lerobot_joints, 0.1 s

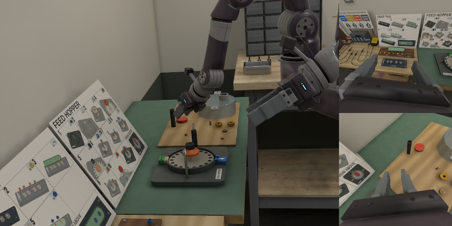R joints 1 11 79 76 -108 40 -18, 432 -336 119, 37 -63 -69, -87 -50 -1, 32. L joints 52 -6 37 124 101 51 14, 400 349 339, 85 -15 -50, -29 -93 -23, 94. Torso joints 782. Base. Camera 699 1215 678, -13 -93 -33, -98 18 -10
{"right_j1.pos": 1.5, "right_j2.pos": 11.1, "right_j3.pos": 78.6, "right_j4.pos": 76.1, "right_j5.pos": -108.3, "right_j6.pos": 40.5, "right_j7.pos": -18.1, "right_grip.pos": 34, "left_j1.pos": 52.4, "left_j2.pos": -5.6, "left_j3.pos": 36.8, "left_j4.pos": 123.6, "left_j5.pos": 101.4, "left_j6.pos": 51.4, "left_j7.pos": 13.5, "left_grip.pos": 100, "t1.pos": 781.7, "forward.pos": 0.0, "left.pos": 0.0, "turn_left.pos": 0.0}

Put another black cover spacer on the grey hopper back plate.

{"right_j1.pos": 10.6, "right_j2.pos": 13.0, "right_j3.pos": 78.4, "right_j4.pos": 72.3, "right_j5.pos": -114.4, "right_j6.pos": 39.5, "right_j7.pos": -19.4, "right_grip.pos": 34, "left_j1.pos": 52.4, "left_j2.pos": -5.7, "left_j3.pos": 36.9, "left_j4.pos": 123.6, "left_j5.pos": 101.5, "left_j6.pos": 51.4, "left_j7.pos": 13.4, "left_grip.pos": 100, "t1.pos": 781.7, "forward.pos": 0.1, "left.pos": 0.2, "turn_left.pos": 0.0}
